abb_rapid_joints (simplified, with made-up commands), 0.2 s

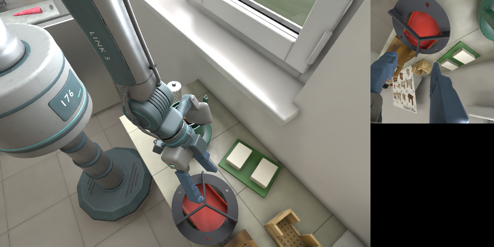R joints 18 52 115 1 -22 0, 607 -192 1026, 53 -18 -83, 32 95 0, 72. Torso joints 448. Camera 568 -368 1510, -6 55 -83, 100 9 -2
MoveAbsJ [18.3,52.4,115.2,0.8,-22.2,-0.3], v10, fine, tool0;
g_MoveTo 72.0;
Set_torso [448.3];

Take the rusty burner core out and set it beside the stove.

MoveAbsJ [14.8,47.0,122.6,-0.4,-23.7,0.4], v300, fine, tool0;
